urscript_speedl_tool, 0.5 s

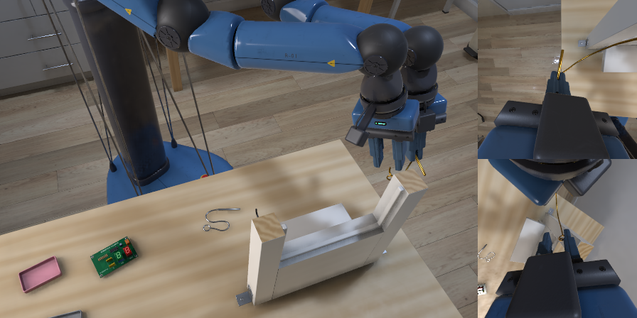R 275 551 433, 32 94 -15, 82 -35 -45, 26. L 362 615 502, 22 94 -27, -97 19 -14, 4. Base. Camera 832, 1 79 62, 100 -1 0

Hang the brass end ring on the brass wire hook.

speedl(in_tool([-0.036, -0.087, -0.118, 0.00, 0.00, 0.00]), a=5) # right
rq_move(183) # right
speedl(in_tool([0.008, 0.130, 0.092, -0.04, 0.02, 0.05]), a=5) # left
rq_move(254) # left
set_base([0.000, 0.000, 0.000])
